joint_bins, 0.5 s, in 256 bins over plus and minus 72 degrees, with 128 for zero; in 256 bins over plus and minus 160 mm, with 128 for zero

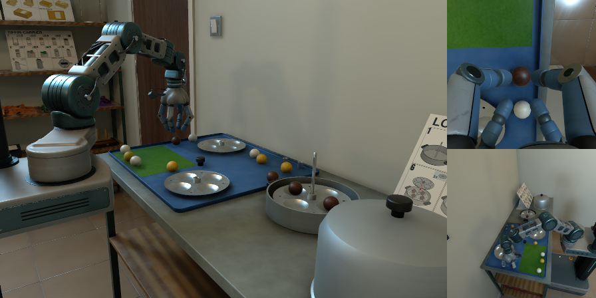R joints -64 35 48 66 0 67 -14, 564 390 899, 0 0 -100, 73 68 0, 43, tips 0 -31 157, 31 0 157, 0 31 157, -32 0 157. Torso joints 579. Base. Camera -79 -905 1243, 54 79 -29, 83 -56 1

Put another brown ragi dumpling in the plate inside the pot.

128 128 133 131 128 120 128 69 128 128 128 128 128 128 128 128 128 128 128 128 128 128 128 128
